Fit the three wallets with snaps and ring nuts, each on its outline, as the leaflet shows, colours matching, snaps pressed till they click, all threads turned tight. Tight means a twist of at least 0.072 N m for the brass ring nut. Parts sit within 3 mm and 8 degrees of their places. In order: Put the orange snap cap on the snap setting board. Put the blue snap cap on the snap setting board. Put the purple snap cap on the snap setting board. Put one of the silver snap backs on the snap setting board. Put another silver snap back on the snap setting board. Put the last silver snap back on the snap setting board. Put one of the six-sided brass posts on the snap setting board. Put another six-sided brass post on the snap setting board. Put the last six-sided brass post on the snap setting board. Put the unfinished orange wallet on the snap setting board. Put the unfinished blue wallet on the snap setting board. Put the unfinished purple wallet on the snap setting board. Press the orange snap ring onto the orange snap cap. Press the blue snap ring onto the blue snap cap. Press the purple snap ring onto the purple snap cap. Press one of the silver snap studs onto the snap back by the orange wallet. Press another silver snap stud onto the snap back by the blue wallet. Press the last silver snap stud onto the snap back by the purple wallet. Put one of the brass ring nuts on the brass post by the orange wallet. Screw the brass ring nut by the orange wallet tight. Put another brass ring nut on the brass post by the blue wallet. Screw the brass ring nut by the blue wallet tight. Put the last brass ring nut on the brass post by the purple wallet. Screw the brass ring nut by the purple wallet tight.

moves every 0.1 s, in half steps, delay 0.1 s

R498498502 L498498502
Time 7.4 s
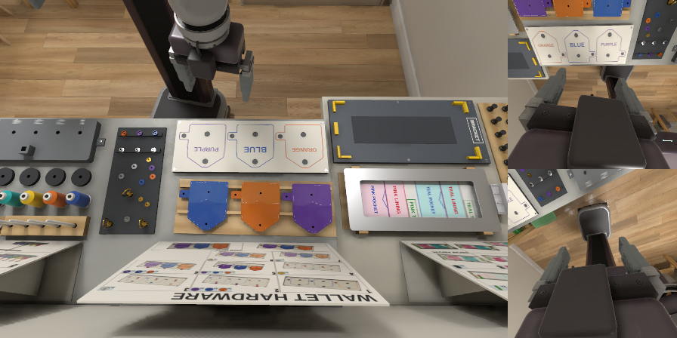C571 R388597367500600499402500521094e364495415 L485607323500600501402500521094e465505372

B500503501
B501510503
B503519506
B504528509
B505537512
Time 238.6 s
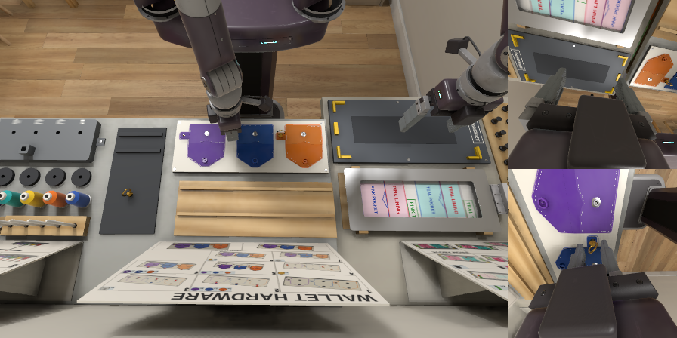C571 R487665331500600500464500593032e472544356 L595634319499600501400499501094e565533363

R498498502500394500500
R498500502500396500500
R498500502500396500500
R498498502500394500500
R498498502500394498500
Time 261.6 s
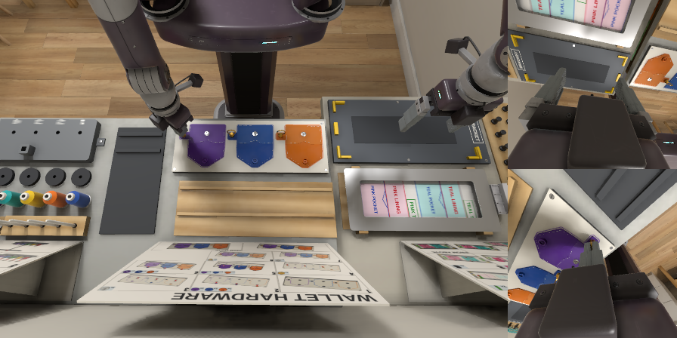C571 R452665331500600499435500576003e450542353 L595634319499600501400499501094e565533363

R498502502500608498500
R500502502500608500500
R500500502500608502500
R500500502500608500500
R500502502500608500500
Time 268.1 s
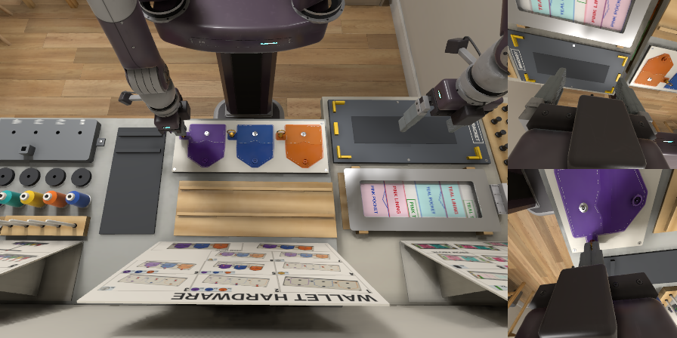C571 R452665331500600499484499401003e450542353 L595634319499600501400499501094e564534363

R500500502500610500500
R500500502500610500500
R500500502500610500500
R500500502498610500500
R500500502498610500500
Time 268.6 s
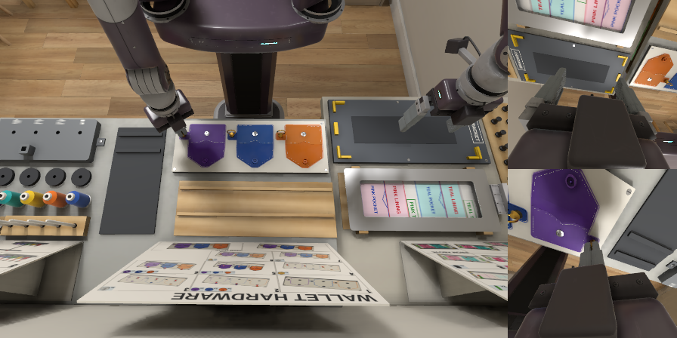C571 R452665331500600499407499463003e450542353 L595634319499600501400499501094e564534363

R500500502500610498500
R500500502500610498500
R500500502500610500500
R500500502500610500500
R500500502498610500500
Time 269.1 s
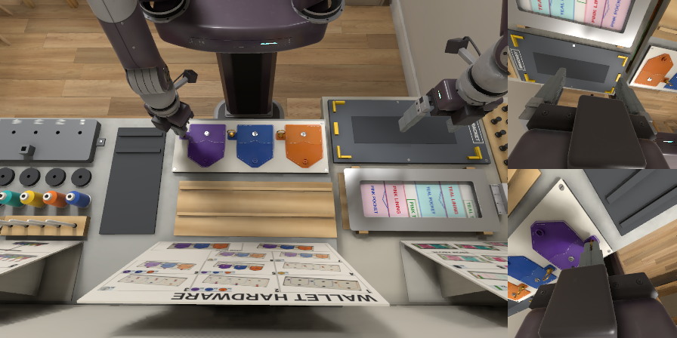C571 R452665331500600500420500561003e450542352 L595634319499600501400499501094e564534363

R500500502498610500500
R500500502500608500500
R500500502500610498500
R500500502500610500500
R500500502500610500500
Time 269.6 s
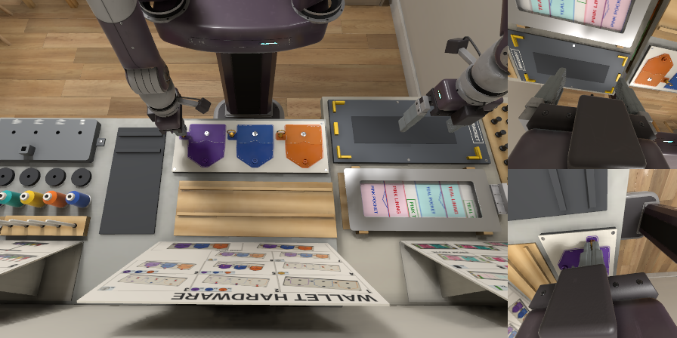C571 R453665331500600500521500598003e450542352 L595634319500600501400499501094e564534363

R500500502500608500500
R500502502500610500500
R500502502500610500500
R498502502498602500500
R498502502500564500500
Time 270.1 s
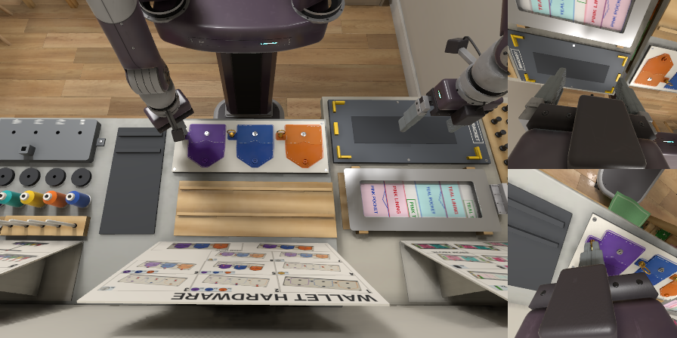C571 R452665331500600499590500543003e450542352 L595634319499600501400499501094e564534363

hold
R500500502500502500500
hold
R500502502500500500529
hold
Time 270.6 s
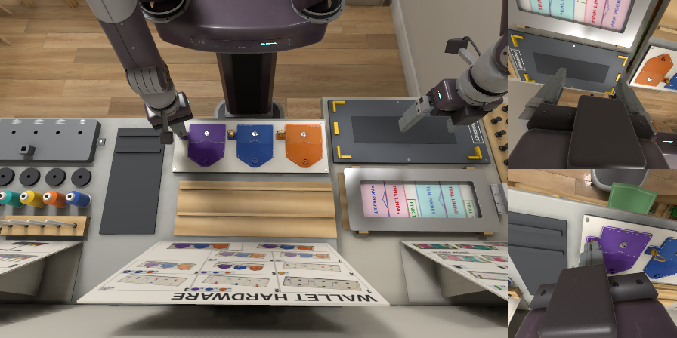C571 R452666331500600499594500534021e450542352 L595634319499600501400499501094e564534363

hold
hold
R498498502500492500500
R498496502500456500500
R500496502500416500500
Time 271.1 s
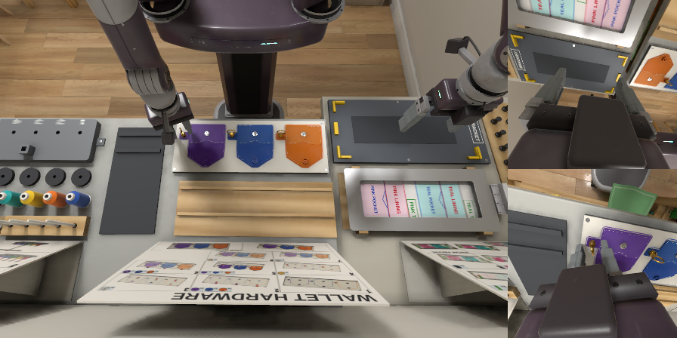C571 R452665331500600499584500554032e450542352 L595634319499600501400499501094e564534363

R500498502500396498500
R498498502500394498500
R498498502498394500500
R500498502498394500500
R500498502500394500500
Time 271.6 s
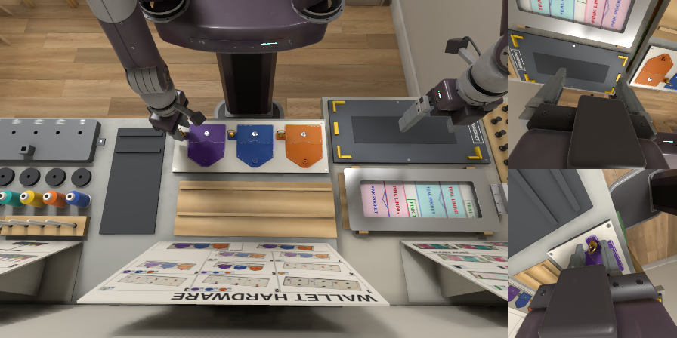C571 R453665331500600499510501599032e450542352 L595634319499600501400499501094e564534363

R498498502500394500500
R498498502500396500500
R498500502500396500500
R498500502500394500500
R498500502500394500500
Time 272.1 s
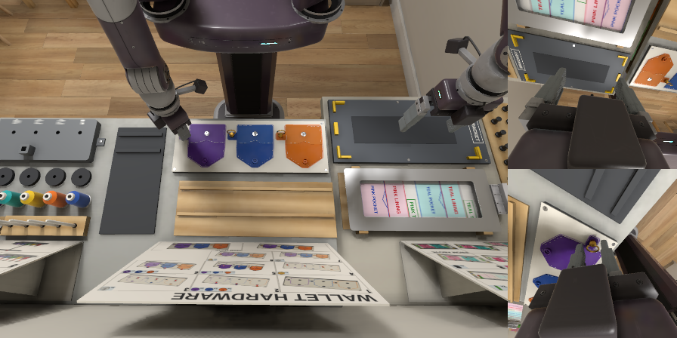C571 R452665331500600499423501563032e450542352 L595634319499600501400499501094e564534363

R500498502500394500500
R500498504500394500500
R498498504500394500500
R498500502500394500500
R498500502500394500500
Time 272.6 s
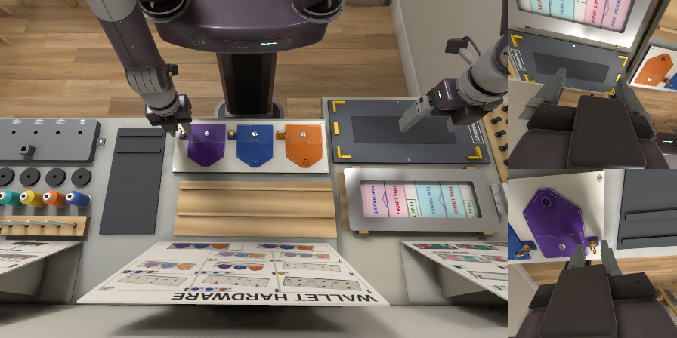C571 R452665331500600499405500469032e450542353 L595634319499600501400499501094e564534363

R498500502500402500500
R498498502500438500500
hold
hold
R500498502500500500468
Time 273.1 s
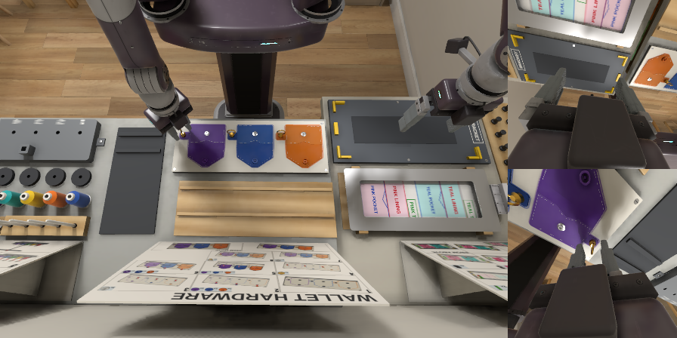C571 R452665331500600499429500429032e450542353 L595634319499600501400499501094e564534363

hold
hold
R498500502
hold
hold
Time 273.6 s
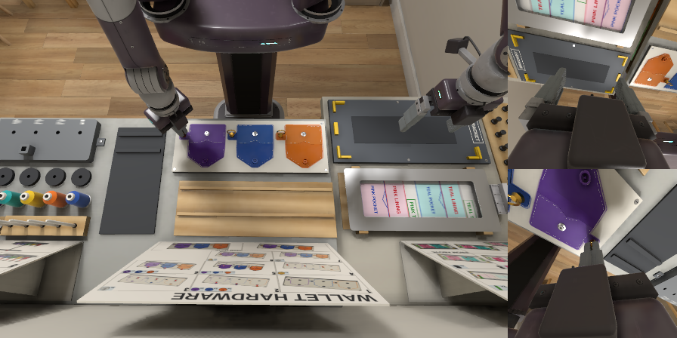C571 R452665331500600499429500429003e450542353 L595634319499600501400499501094e564534363

R500502502500544500500
R502504500500590500500
R502506502500606500500
R502506502500606500500
R502506502500608500500
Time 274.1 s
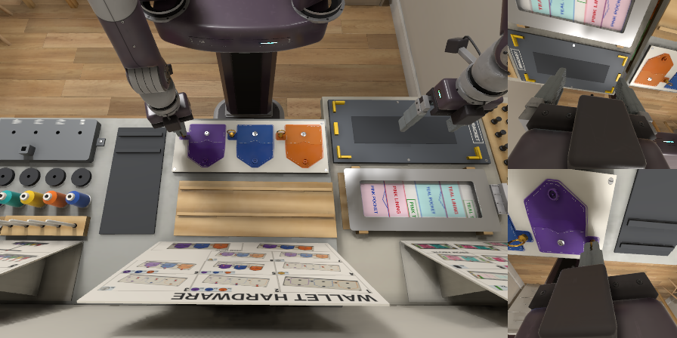C571 R453665331500600499400500493003e450542352 L595634319500600501400500501094e564534363

R502506502500608498500
R502506502500608498500
R502506502500608498500
R500506502500608498500
R500506502500608498500
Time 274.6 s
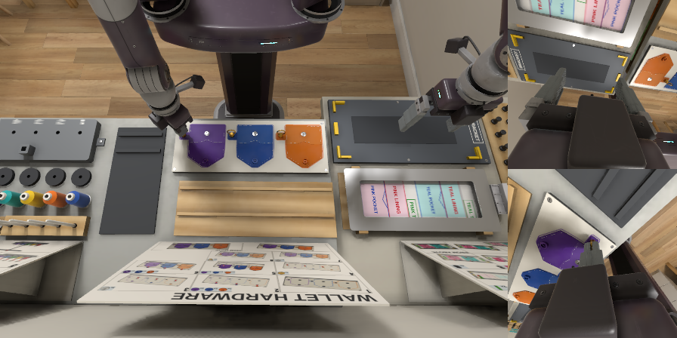C571 R453665331500600499440501580003e450542352 L595634319499600501400499501094e564534363

R500506502502608500500
R500506502502600498500
R500506502500564498500
hold
R500506502500506500500
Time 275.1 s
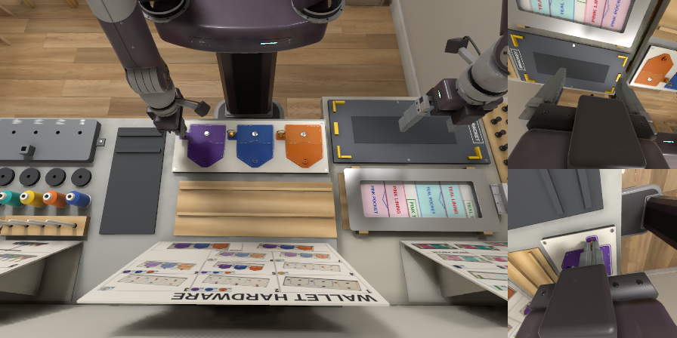C571 R453665331500600499502501600003e450541352 L595634319499600501400499501094e564534363

hold
hold
R498500502500500500500
hold
hold
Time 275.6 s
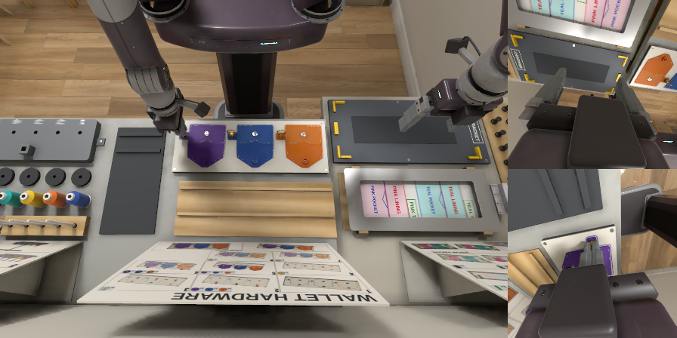C571 R452665331500600499503501600003e450541352 L595634319499600501400499501094e564534363

hold
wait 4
R498498502500500500513
hold
hold
R500494502
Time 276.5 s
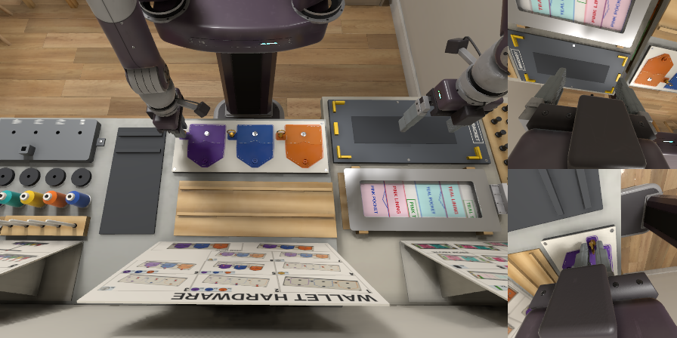C571 R452665331500600500503500600016e450541352 L595634319499600501400499501094e564534363

R500488502
R500476502
R500462502500500500540
R506450505500492500540
R513442507500478500526
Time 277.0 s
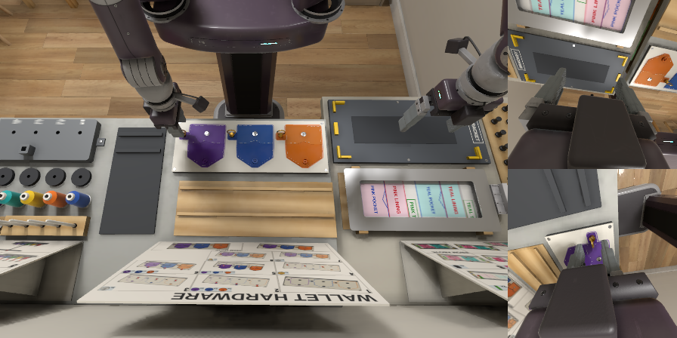C571 R453657331500600499500501600056e450536358 L595634319499600501400499501094e564534363

R523438508500458500500
R533440511500436498500
R541444514500424498500
R545448516502422500500
R549452518502422500500
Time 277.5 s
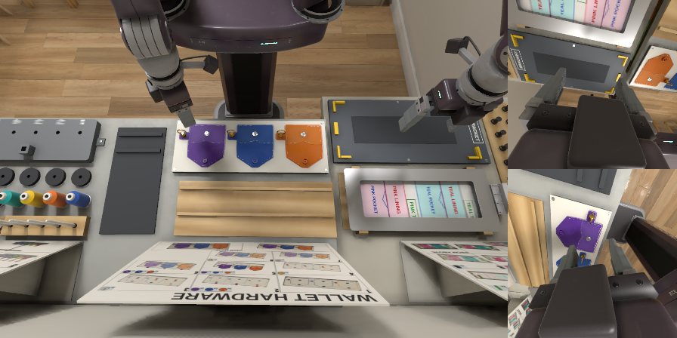C571 R462641334500600499447501585059e453527373 L595634319499600501400499501094e564534363

R553456519502420498500
R553460519502420498500
R551464516500422498500
R545470516500434498500
R537476513502452498500
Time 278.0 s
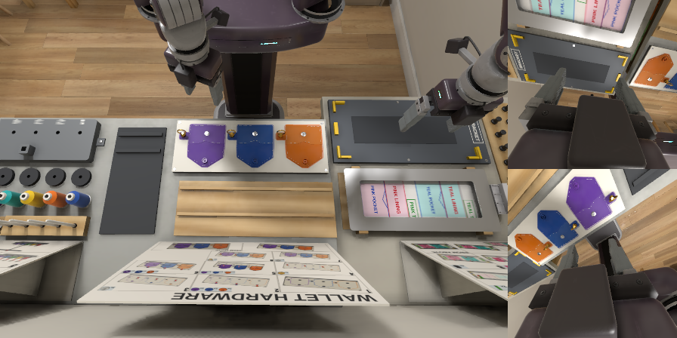C571 R476631338500600499405501530059e455523381 L595634319499600501400499501094e564534363

R527484510502472500500
R517490508500488500500
R510494505
hold
hold
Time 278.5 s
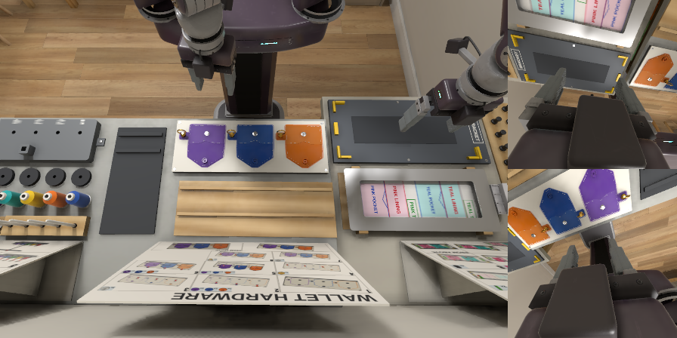C571 R481629340500600499402500518059e456523383 L595634319499600501400499501094e564534363

hold
hold
hold
hold
hold
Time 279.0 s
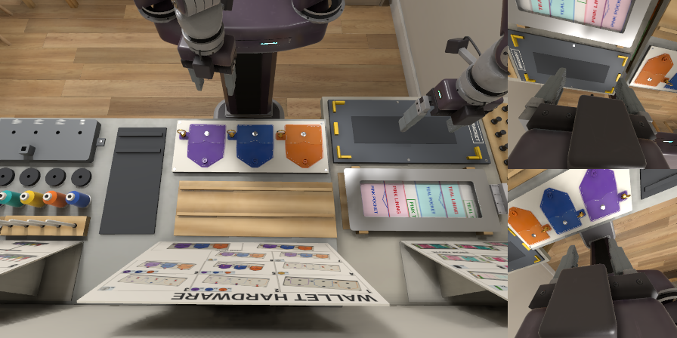C571 R481629340500600499402500518059e456523383 L595634319499600501400499501094e564534363

hold
hold
hold
hold
hold
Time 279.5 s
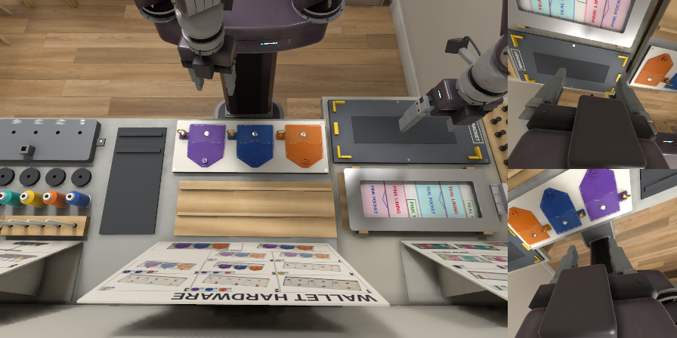C571 R481629340500600499402500518059e456523383 L595634319499600501400499501094e564534363

done
